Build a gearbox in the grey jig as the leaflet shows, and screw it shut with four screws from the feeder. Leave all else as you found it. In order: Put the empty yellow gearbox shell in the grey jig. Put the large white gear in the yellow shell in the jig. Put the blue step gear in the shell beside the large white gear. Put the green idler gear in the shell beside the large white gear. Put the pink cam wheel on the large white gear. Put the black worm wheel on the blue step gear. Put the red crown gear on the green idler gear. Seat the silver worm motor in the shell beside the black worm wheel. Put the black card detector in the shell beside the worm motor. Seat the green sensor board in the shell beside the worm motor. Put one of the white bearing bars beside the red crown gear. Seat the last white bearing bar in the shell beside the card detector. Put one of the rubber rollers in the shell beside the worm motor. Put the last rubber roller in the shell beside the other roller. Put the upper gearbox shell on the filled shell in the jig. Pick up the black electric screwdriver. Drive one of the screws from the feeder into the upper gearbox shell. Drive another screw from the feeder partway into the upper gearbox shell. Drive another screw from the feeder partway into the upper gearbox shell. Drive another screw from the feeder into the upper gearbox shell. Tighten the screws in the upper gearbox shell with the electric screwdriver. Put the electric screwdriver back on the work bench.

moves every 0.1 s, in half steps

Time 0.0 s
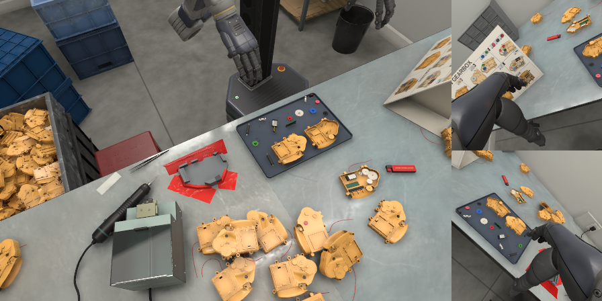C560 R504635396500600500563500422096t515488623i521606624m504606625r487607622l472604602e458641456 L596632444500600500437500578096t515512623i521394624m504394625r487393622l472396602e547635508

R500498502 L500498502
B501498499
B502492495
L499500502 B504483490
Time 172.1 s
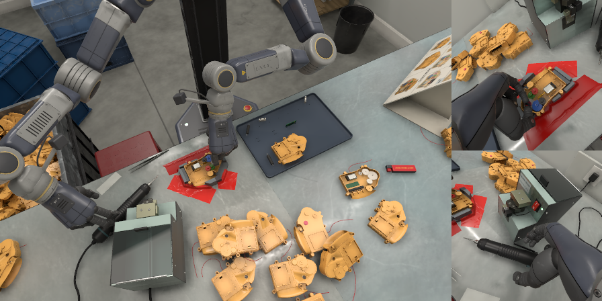C560 R414665306512595528574510433060t515510624i523584625m506585625r490540566l479539560e394630381 L479675347479598505475489596003t518466606i519443608m507455563r490458556l478458551e554636407

L433498465497464505500e415482468
L440502468497466505500e416484476
L448506472497470505500e423484482
L463510483499480502500
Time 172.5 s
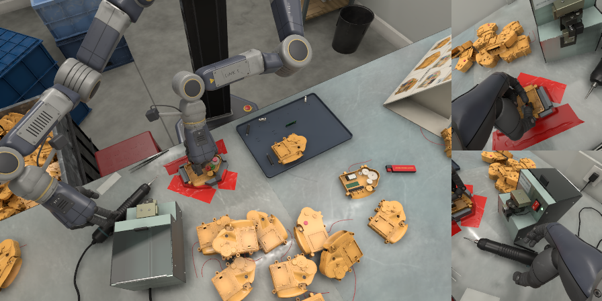C560 R414665306512595528574510433060t515510624i523584625m506585625r490540566l479539560e394630381 L465677340476597499453489587003t518466606i519443608m507455563r490458556l478458551e536632402

L479514491498488500500
L493510496
hold
hold
hold
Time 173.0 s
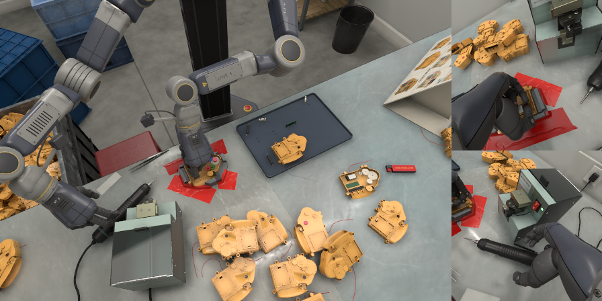C560 R414665306512595528574510433060t515510624i523584625m506585625r490540566l479539560e394630381 L464679339476597497449490586003t518466606i519443608m507455563r490458556l478458551e532632401

L500500500502504501500
L500502498505506503500
L501506498504504501500
L502510500
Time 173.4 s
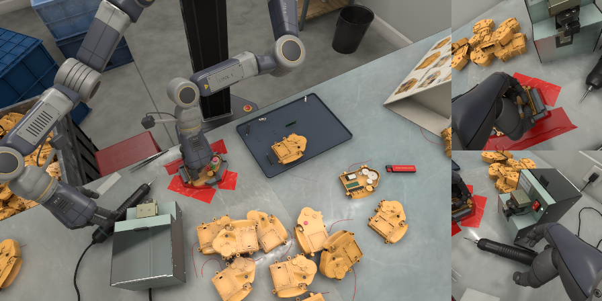C560 R414665306512595528574510433060t515510624i523584625m506585625r490540566l479539560e394630381 L464680338475597501452487587003t518466606i519443608m507455563r490458556l478458551e532632401

L500506502
hold
hold
L502498501
L504500501
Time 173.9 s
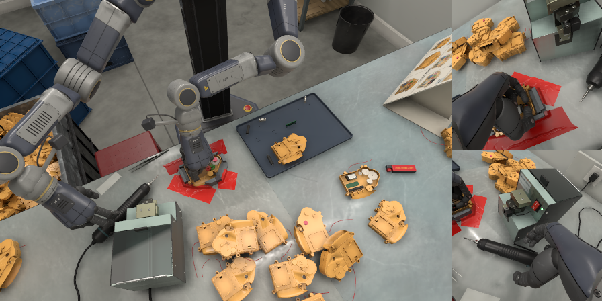C560 R414665306512595528574510433060t515510624i523584625m506585625r490540566l479539560e394630381 L463681338475597501452487587003t518466606i519443608m507455563r490458556l478458551e531632401

hold
L500500502500502494500
L499498502500502485500
L499498502501500481500
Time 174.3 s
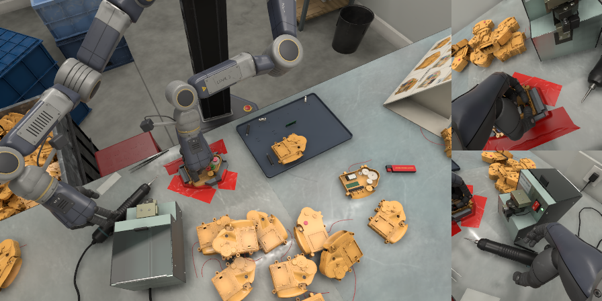C560 R414665306512595528574510433060t515510624i523584625m506585625r490540566l479539560e394630381 L464681338480598501452489587003t518466606i519443608m507455563r490458556l478458551e529631401

L499500502500500484500
L499498502500500492500
hold
hold
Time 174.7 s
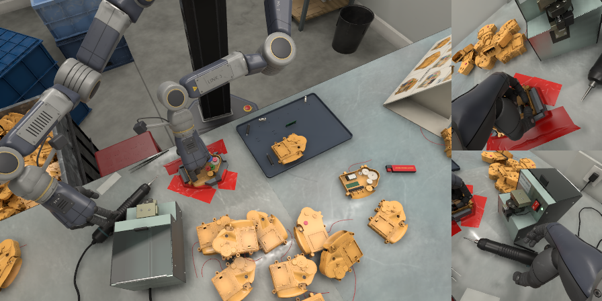C560 R414665306512595528574510433060t515510624i523584625m506585625r490540566l479539560e394630381 L464681338488599502451492587003t518466606i519443608m507455563r490458556l478458551e525629400

L503500503
hold
L501492504
L500486502
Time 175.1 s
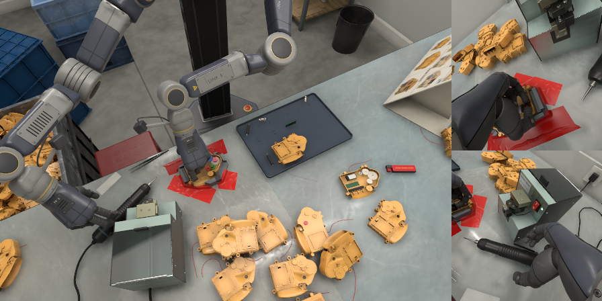C560 R414665306512595528574510433060t515510624i523584625m506585625r490540566l479539560e394630381 L464680338488599502451492587003t518466606i519443608m507455563r490458556l478458551e526629400

hold
hold
L501498504
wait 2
L500500502499500502500
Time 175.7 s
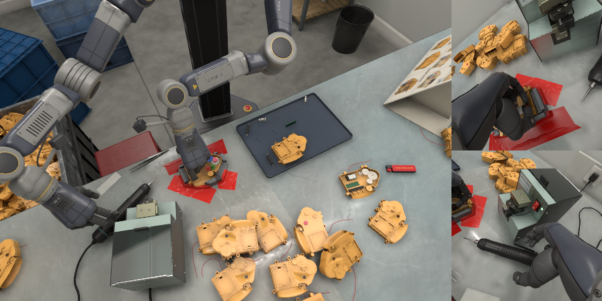C560 R414665306512595528574510433060t515510624i523584625m506585625r490540566l479539560e394630381 L464679338488599502451492587003t518466606i519443608m507455563r490458556l478458551e526629400

L500500502500500506500
L503500503499498513500
L503502503498498515500
L502502501499498511500
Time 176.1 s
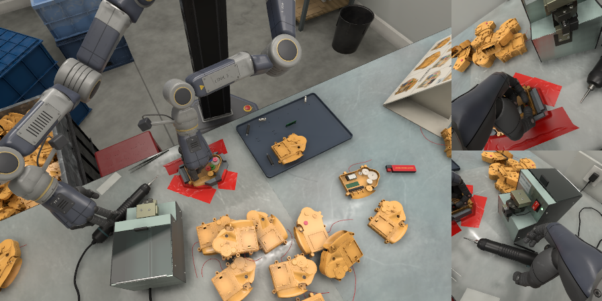C560 R414665306512595528574510433060t515510624i523584625m506585625r490540566l479539560e394630381 L463680338479598501451489587003t518466606i519443608m507455563r490458556l478458551e529631401

L500504502500498506500
hold
hold
L502498501
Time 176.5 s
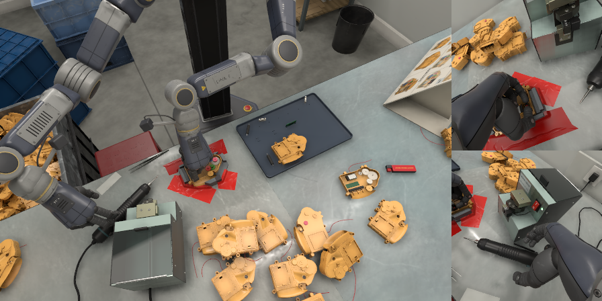C560 R414665306512595528574510433060t515510624i523584625m506585625r490540566l479539560e394630381 L463681338477597501451488586003t518466606i519443608m507455563r490458556l478458551e530632401

L505498503
L505498503
hold
L500500502500502494500
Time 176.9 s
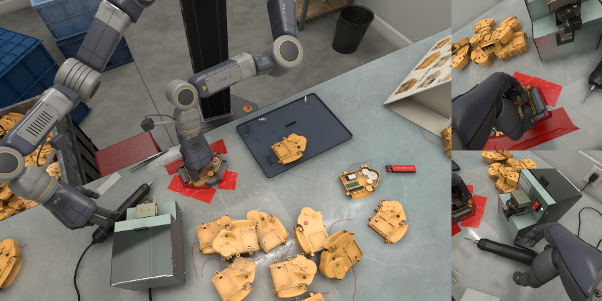C560 R414665306512595528574510433060t515510624i523584625m506585625r490540566l479539560e394630381 L464681338478598501451488586003t518466606i519443608m507455563r490458556l478458551e530632402

L498500500500502485500
L498500500502500483500
L499500502502500483500
hold
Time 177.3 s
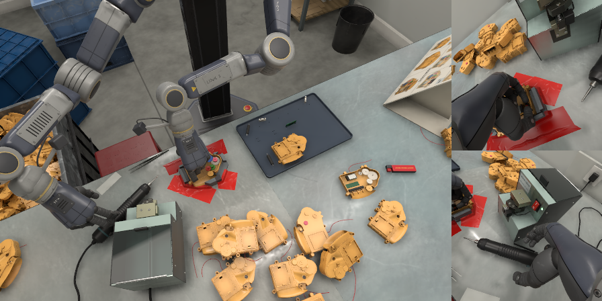C560 R414665306512595528574510433060t515510624i523584625m506585625r490540566l479539560e394630381 L464681338490599502450493587003t518466606i519443608m507455563r490458556l478458551e524629401

hold
hold
L501492504e501490496
L501486504
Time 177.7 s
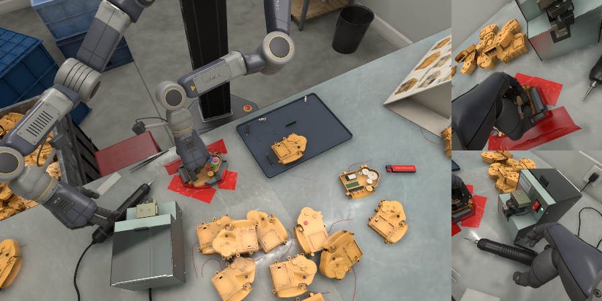C560 R414665306512595528574510433060t515510624i523584625m506585625r490540566l479539560e394630381 L464680338490599502450493587003t518466606i519443608m507455563r490458556l478458551e524628400

hold
hold
hold
L502498501499500504500
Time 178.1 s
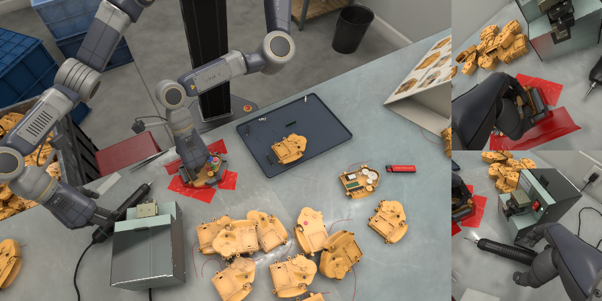C560 R414665306512595528574510433060t515510624i523584625m506585625r490540566l479539560e394630381 L464679338490599502451493587003t518466606i519443608m507455563r490458556l478458551e525628400

L502498501498500509500
L502500501499498513500
L503500503498496517500
L505502503499496519500
